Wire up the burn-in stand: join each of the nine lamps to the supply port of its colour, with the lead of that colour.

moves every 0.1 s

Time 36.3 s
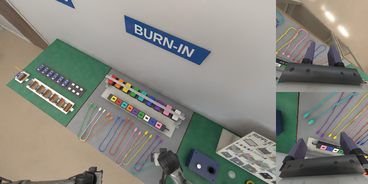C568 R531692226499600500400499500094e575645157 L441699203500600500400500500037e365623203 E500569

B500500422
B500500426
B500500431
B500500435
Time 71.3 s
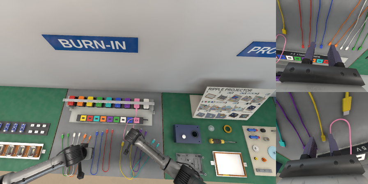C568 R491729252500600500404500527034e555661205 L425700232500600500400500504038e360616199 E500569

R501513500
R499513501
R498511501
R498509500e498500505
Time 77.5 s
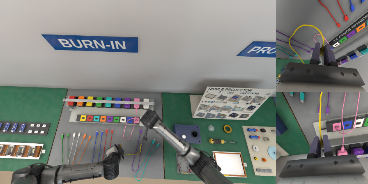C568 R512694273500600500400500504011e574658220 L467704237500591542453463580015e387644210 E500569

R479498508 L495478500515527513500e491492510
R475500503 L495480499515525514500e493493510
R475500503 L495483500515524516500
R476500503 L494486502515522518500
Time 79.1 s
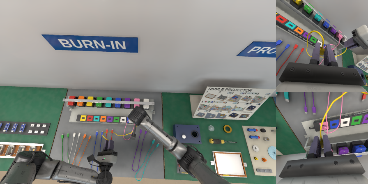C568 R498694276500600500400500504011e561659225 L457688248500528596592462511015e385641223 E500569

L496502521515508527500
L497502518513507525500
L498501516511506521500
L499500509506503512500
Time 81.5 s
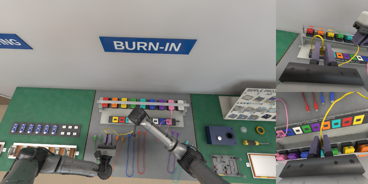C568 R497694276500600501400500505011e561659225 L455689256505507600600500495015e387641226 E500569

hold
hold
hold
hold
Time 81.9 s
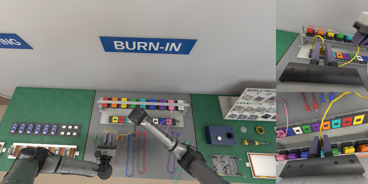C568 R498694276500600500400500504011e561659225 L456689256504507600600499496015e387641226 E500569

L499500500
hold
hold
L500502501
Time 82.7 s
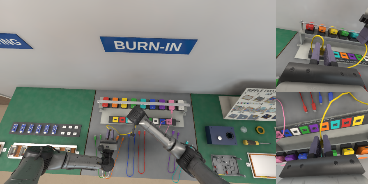C568 R496697277500600500400500505011e559659225 L456700264505506600600500495015e391644228 E500569

R493511503 L501540529e524511511
R495509502 L501535529
R497505502 L501526529
R499502500 L502517528
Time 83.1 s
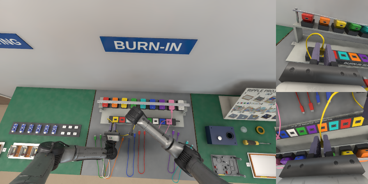C568 R494700278500600500400500504011e557658226 L456713276505506600600500495015e400648232 E500569

L501509525
L501504521
L500502511
hold
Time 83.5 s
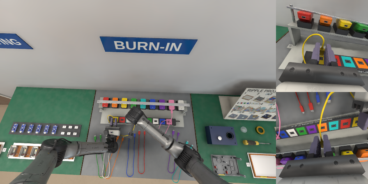C568 R494700278500600500400500504011e557658226 L457715283504507600600500495015e403648235 E500569

L500500500
hold
hold
L500501499
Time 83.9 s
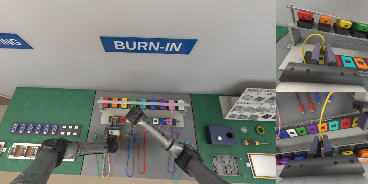C568 R494700278500600500400500504011e557658226 L457715283504507600600500495015e403648235 E500569

L500503499
L500505499
L500505500
L500505500
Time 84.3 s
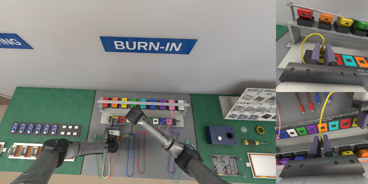C568 R494700278500600500400500504011e557658226 L456717283505507600600500495015e404649235 E500569

L501506500
L500508500
L500509500
L500509500
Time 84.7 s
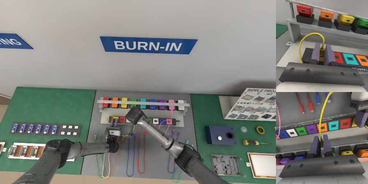C568 R494700278500600500400500504011e558659226 L457719283504505600600500495015e407650234 E500569

L500509500499500501500
L500508500
L500507500
hold
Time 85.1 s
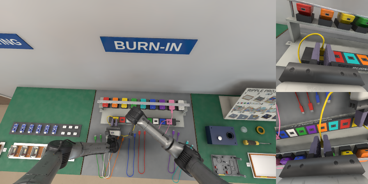C568 R494701278500600500400500504011e558658226 L457720283504505600600500496015e408651233 E500569

hold
L500504500
L500502500
L500500500
L500498500
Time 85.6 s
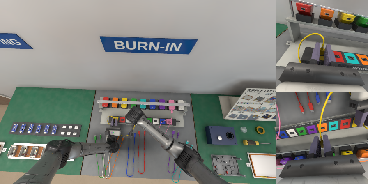C568 R494700278500600500400500504011e557659226 L457720283504506600600501496015e407650234 E500569

hold
hold
L500499500501500500511
hold
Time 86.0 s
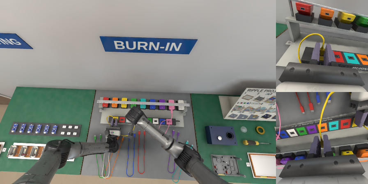C568 R494700278500600500400500504011e557658226 L457720283505507600600501495015e407650234 E500569

hold
L500500500500500500500
hold
hold
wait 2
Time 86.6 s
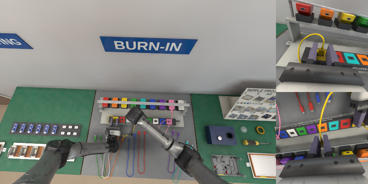C568 R494700278500600500400500504011e557658226 L457720283505506600600501495026e407650234 E500569

L499499490497500500500
L499496479493500500500e486495496
L498492467490500501500e477492493
L498486461488500501500e472490491
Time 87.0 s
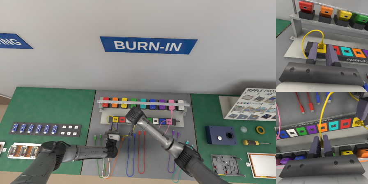C568 R494700278500600500400500504011e557658226 L456717273504517598600501495026e402648232 E500569

L498478455486500501500e467487487
L498471452485500500500e467484486
L497467452485500500500e469484485
R498500500 L497466455486499499512e473486485
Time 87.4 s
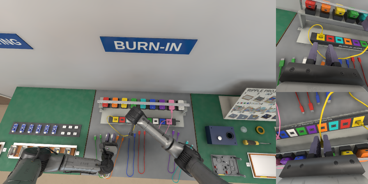C568 R494700278500600500400500504011e557658226 L455705254504538593600500495026e389643226 E500569

R486498501 L497472463487496494500e479489485
R473495502500500499500 L496481471488492488500e485492486
R461493502 L494490482489486482500e489494488
R458494503 L493497490489482477500
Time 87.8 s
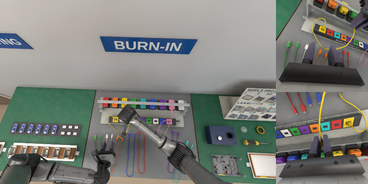C568 R482698278501600500400501504011e549658229 L453698244500553585598482511038e382639221 E500569

R465499507 L494500493488480474500
R476504513 L494501493488480474500
R489510518500500499500 L495501494488480474500
R496512520 L496502493488479474500
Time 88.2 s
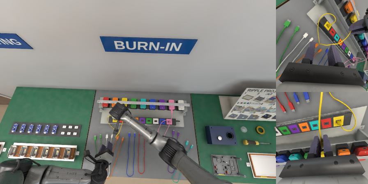C568 R474701284502600500400502504011e539654234 L451699241500567574577453542038e377636216 E500569

R500511519 L495501493489478475500
R501507515 L495501493490479477500
R501503508 L497500496493487486500e493494498
L498501499497495495500e498497502
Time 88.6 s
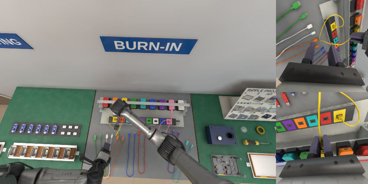C568 R474703289502600500400502504011e537653238 L450699239502575566551443564038e374633213 E500569

L500500501
hold
hold
hold
R501500503
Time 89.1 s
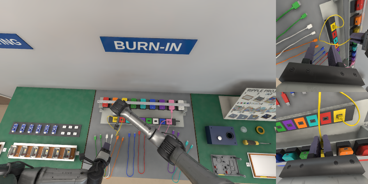C568 R474703289502600500400502504011e537653238 L449699239501575566551443564038e374633214 E500569

R501500506500500501500
R501500507
R500500506
R500500505
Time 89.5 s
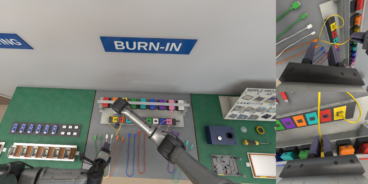C568 R474704291501600500400501504011e537652239 L449699239501575566551443564038e374633214 E500569

R500500506
R500500507
R500500509
R501500511
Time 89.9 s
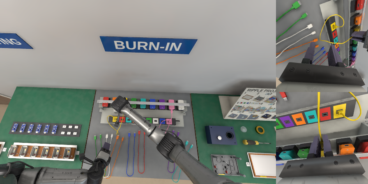C569 R474703293501600500400501504011e536651241 L450699239501575566551443564038e374633214 E500569

R501500513
R501500512
R501501512
hold
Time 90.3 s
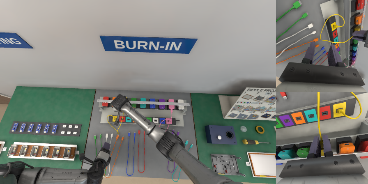C569 R474703294501600499400501504011e535650242 L450699238501575566551443564038e374633214 E500569

R501501511
R501500508
R501500504
R501500501
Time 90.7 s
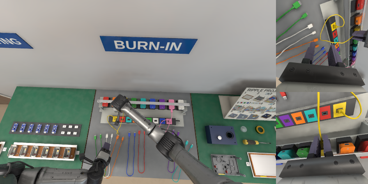C569 R474703294501600499400501504011e536651242 L449699238501575566551443564038e374633214 E500569

R500500499
hold
hold
hold
R500500499500500500511
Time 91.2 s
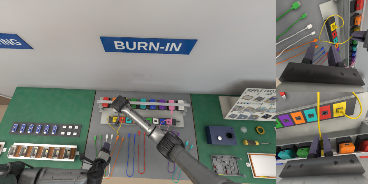C568 R474704294501600500400501504011e536651241 L449699239501575566551443564038e374633214 E500569

R500500500
hold
hold
hold
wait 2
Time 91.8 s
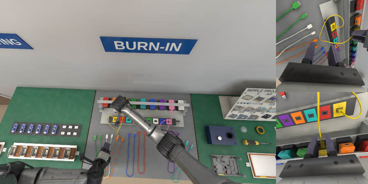C568 R474704294501600500400501504022e536651241 L449699239501575566551443564038e374633214 E500569

R500491497 L498501497496489493500
R500482491 L495501495491478486500
R502477480e511507489 L494501493489472482500
R507480469500500500512 L494500493489471482500
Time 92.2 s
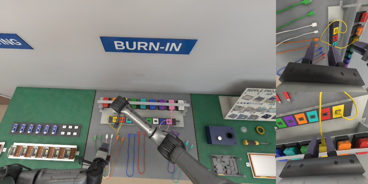C568 R474697290501600501400501504022e538653239 L448699237498581558524444579038e373632211 E500569

R520494463 L495500493489471483500
R532509462500501500500 L495501492488472483500
R542520464 L496501493488472483500e493493495
R545524465500502500500 L496501494489471484500e494493496
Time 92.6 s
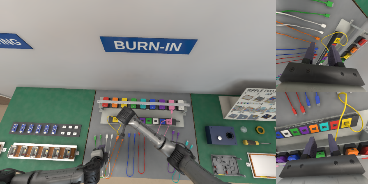C568 R486698275500600501400500505034e551658226 L446699234499590543477458588038e370629207 E500569

R547526466 L497500495490470487500
R546525466499501501500 L498500496490469489500
R543527469499501501500 L499501497489468492500
R537528474 L499501498489468494500
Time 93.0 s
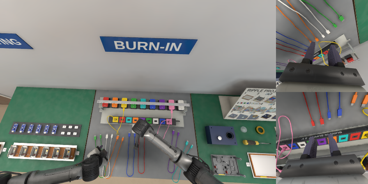C568 R504709261499600500400499507034e569660211 L445700232498596528435477572038e370629205 E500569

R524532483 L499501498489468494500
R512536491e508499494 L499500497489467494500
R503535498e499500501 L499500498489467495500
R500529501e495501503 L500500498490468495500
